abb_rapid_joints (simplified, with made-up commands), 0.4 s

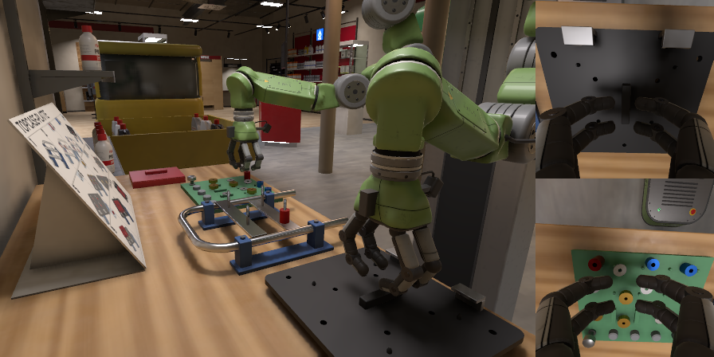R joints 27 -26 79 48 137 125 15, 429 -371 45, 0 1 -100, -8 100 1, 28, tips 18 -22 131, 18 22 131, -18 21 130, -18 -21 130. L joints 7 -5 42 74 56 -143 -41, 491 248 42, 0 0 -100, 0 100 0, 24, tips 18 20 131, 18 -20 131, -18 -20 131, -18 20 131. Torso joints 778. Base. Camera 818 536 302, -44 -85 -28, -89 46 0
T_ROB_R: MoveAbsJ [26.8,-26.1,78.5,48.0,136.6,124.9,14.8], v10, fine, tool0;
T_ROB_R: g_MoveTo 28.2;
T_ROB_R: Set_thumb [18.4,-21.9,130.6];
T_ROB_R: Set_index [18.4,22.2,130.8];
T_ROB_R: Set_middle [-18.4,21.3,130.1];
T_ROB_R: Set_ring [-18.4,-21.2,130.1];
T_ROB_L: MoveAbsJ [7.1,-5.2,41.7,73.9,56.0,-142.8,-40.9], v10, fine, tool0;
T_ROB_L: g_MoveTo 23.9;
T_ROB_L: Set_thumb [18.4,19.8,130.6];
T_ROB_L: Set_index [18.4,-20.1,130.8];
T_ROB_L: Set_middle [-18.4,-20.0,130.9];
T_ROB_L: Set_ring [-18.4,20.1,130.8];
Set_torso [778.3];
Set_base [0.0,0.0,0.0];

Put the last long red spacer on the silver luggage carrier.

T_ROB_R: MoveAbsJ [32.9,-22.4,76.3,44.3,138.1,121.6,9.3], v150, fine, tool0;
T_ROB_R: g_MoveTo 28.3;
T_ROB_R: Set_index [18.4,22.7,130.7];
T_ROB_R: Set_ring [-18.4,-21.3,130.1];
T_ROB_L: MoveAbsJ [7.1,-5.3,41.9,73.9,56.1,-143.0,-40.8], v10, fine, tool0;
T_ROB_L: g_MoveTo 23.7;
T_ROB_L: Set_thumb [18.4,20.5,131.0];
T_ROB_L: Set_index [18.4,-19.6,130.9];
T_ROB_L: Set_middle [-18.4,-19.6,130.9];
T_ROB_L: Set_ring [-18.4,19.5,130.9];
Set_torso [777.4];
Set_base [-0.1,-0.1,0.0];
